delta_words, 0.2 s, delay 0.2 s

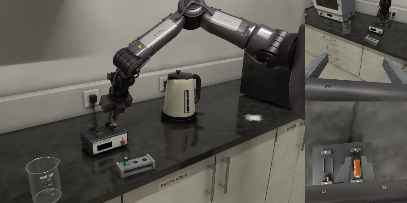R -162 422 978, -28 87 41, 82 0 57, 18. L 300 184 436, -80 41 43, 49 5 87, 110. Camera 538, 0 34 94, 100 0 0

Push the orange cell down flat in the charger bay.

R right 16 up 4 near 22 tipaway 0 close 7 L right 0 tipaway 0
